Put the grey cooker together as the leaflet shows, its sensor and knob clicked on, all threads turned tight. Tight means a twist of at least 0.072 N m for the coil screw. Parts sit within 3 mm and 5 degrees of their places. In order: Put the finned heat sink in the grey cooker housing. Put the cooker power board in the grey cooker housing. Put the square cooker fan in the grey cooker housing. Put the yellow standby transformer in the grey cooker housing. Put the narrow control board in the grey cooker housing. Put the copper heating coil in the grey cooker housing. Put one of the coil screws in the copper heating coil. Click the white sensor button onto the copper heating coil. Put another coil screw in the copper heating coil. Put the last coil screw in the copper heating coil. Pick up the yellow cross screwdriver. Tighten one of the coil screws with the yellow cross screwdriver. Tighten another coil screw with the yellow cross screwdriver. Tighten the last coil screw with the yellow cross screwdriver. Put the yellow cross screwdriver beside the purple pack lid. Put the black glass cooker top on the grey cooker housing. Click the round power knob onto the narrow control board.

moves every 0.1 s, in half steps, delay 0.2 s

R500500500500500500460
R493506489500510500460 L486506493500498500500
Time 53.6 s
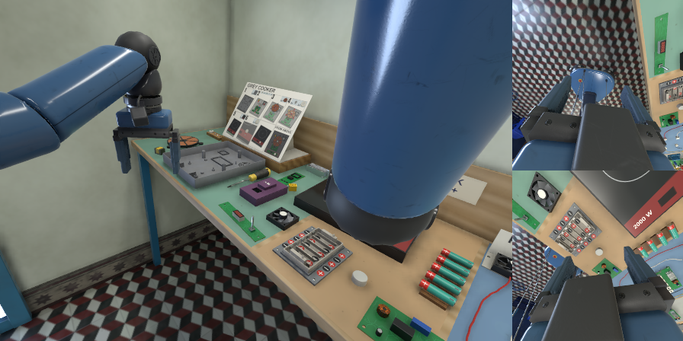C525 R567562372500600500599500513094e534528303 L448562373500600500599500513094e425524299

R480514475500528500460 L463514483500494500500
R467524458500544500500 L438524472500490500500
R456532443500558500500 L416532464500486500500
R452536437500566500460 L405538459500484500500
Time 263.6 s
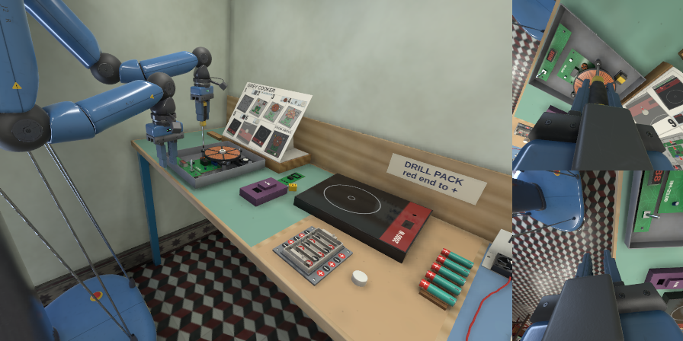C525 R438583426500600500565500576024e395536360 L450565503500600500542500591030e378519470

L498508498500606500500
L496508498500618500500
L500508500498620502500
L498508500498620502500
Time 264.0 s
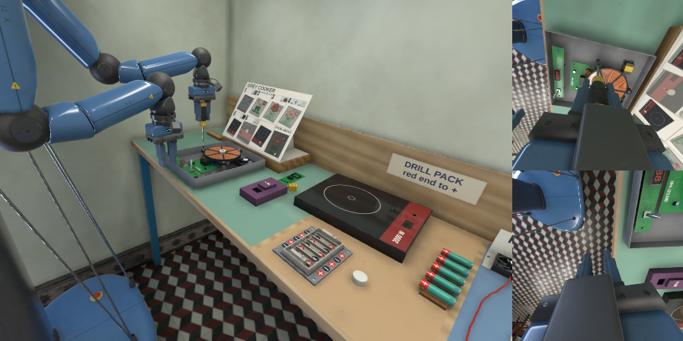C525 R438583426501600500565499576024e395536360 L449565502501600501591499540030e377520470

L496508502498622500500
L496508498500622500500
L498508500500620502500
L498508500500620502500
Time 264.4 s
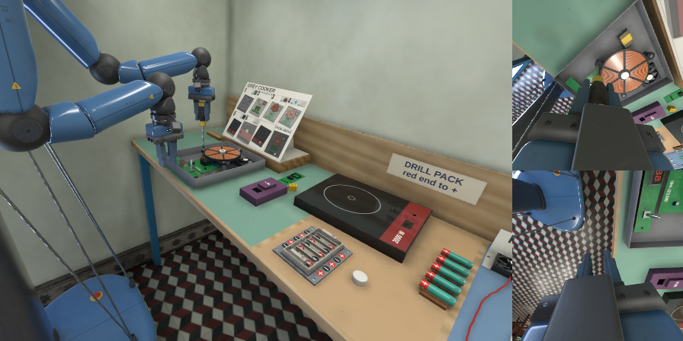C525 R438583426500600500565499576024e395536360 L449565503501600500593499463030e377520470

L498508502498622502500
L498508502498622502500
L498508500500620502500
L498508500500620502500
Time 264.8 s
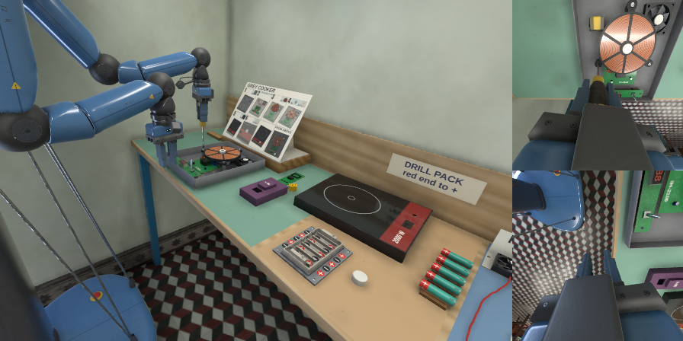C525 R438583426500600500565499576024e395536360 L449565503501600500518500402030e377519470

L498508502500622502500
L498508502500620502500
L500508502500620502500
L500508502500620502500
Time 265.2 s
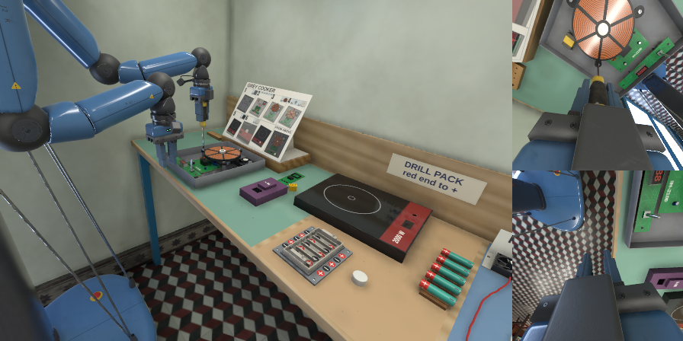C525 R438583426500600500565499576024e395536360 L449565503501600500434501425030e377519470

L500508500500622502500
L498508502500620500500
L498508500500612500500
L502508500500570502500
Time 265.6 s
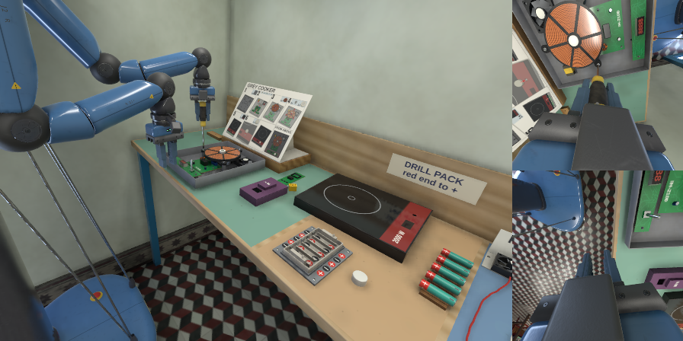C525 R438583426500600500565499576024e395536360 L450565503500600500400500494030e378519471

L500508502500526502500
L498508502500506500500
hold
hold
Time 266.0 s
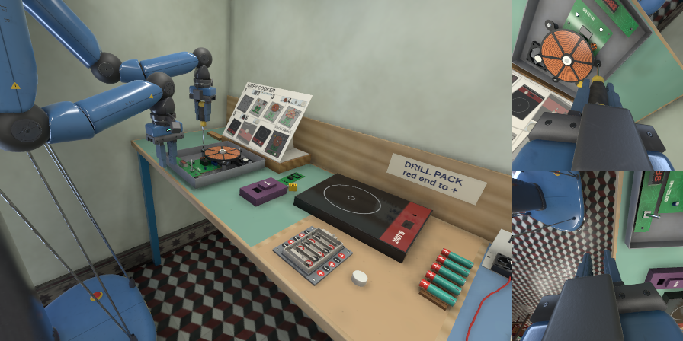C525 R438583426500600500565499576024e395536360 L450565503500600500406500535030e378519471

L498500500
L498492502500494500500
L498492502500454500500
L498494502500410500500
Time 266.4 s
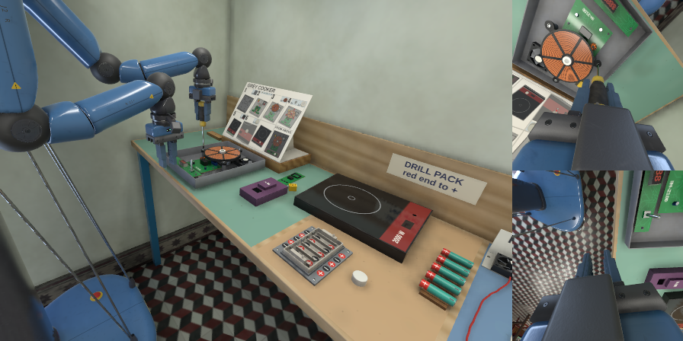C525 R438583426500600500565500576024e395536360 L450565503501600500406501533030e377519471

L496498500500392500500
L496498498500388500500
L498498498500388500500
L500498498500388500500
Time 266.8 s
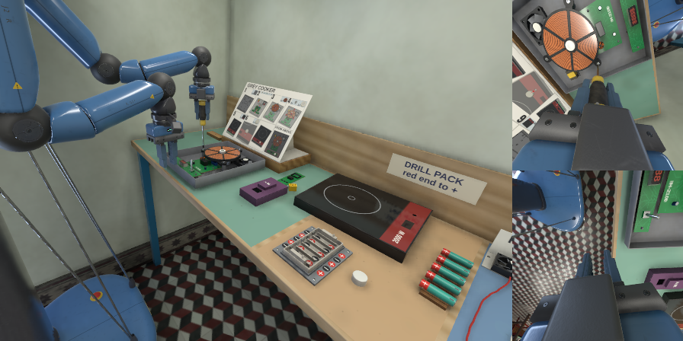C525 R438583426500600500565500576024e395536360 L449564503501600500408501460030e377519471

L502500500500388502500
L498500498500386500500
L498498498500386500500
L498500498500388500500
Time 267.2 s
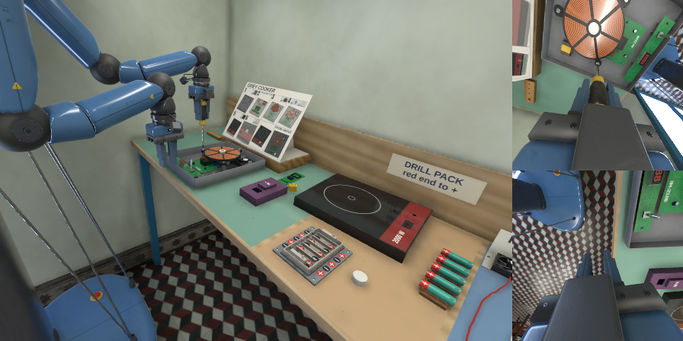C525 R438583426500600500565500576024e395536360 L449564503500600500460500408030e377519470

L500498498500388500500
L500498498500388500500
L502498498500388500500
L500500498500386500500
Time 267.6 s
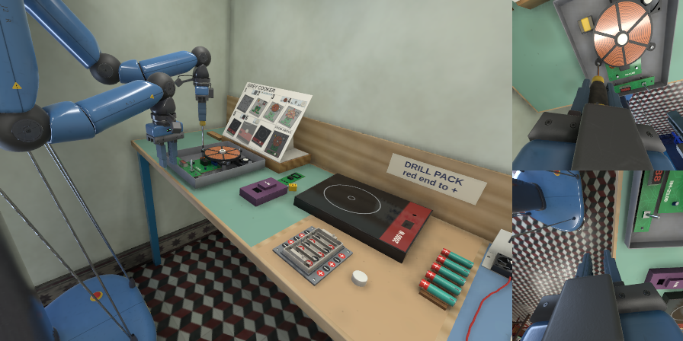C525 R438583426500600500565500576024e395536360 L449564503500600500543500410030e377519470

L498500498500386498500
L498500498500388498500
L502498500500388500500
L502498500500386500500
